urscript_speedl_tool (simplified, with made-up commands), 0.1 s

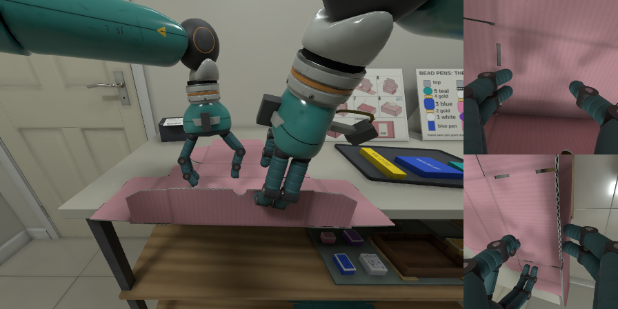R 57 147 227, -16 92 36, -12 35 -93, 56, tips 0 -39 146, 12 35 146, -12 35 146. L -37 186 302, 8 99 -8, 99 -7 9, 69, tips 0 44 146, 12 -42 147, -12 -43 148. Base. Head 0 25. Camera 1051, 0 42 91, 100 0 0

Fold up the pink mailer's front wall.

right: speedl(in_tool([0.008, 0.125, -0.005, 0.00, 0.00, 0.00]), a=5)
right: rq_move(137)
right: set_thumb([0.000, 0.000, 0.000])
right: set_index([0.000, 0.024, 0.010])
right: set_middle([0.000, 0.000, 0.000])
left: speedl(in_tool([0.040, -0.088, -0.130, -0.59, -0.67, -1.24]), a=5)
left: rq_move(116)
left: set_thumb([0.000, 0.000, 0.000])
left: set_index([0.000, 0.000, 0.000])
left: set_middle([0.000, 0.000, 0.000])
set_base([0.000, 0.000, 0.00])
set_head([0.00, 0.00])
